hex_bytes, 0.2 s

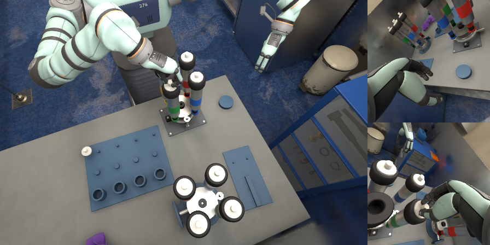R -50 466 345, 3 100 2, 97 -2 -26, 9, tips 12 29 105, 21 49 106, 5 52 105. L 264 576 498, 0 100 0, 42 0 91, 43, tips 13 -11 104, 20 -67 105, 5 -67 105. Base. Camera 1578, -2 91 42, 100 2 0

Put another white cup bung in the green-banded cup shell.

7CC7B8733800800800D077FF7D180180384280180082D80280080080080080080075A800800800800800800800800800800800800
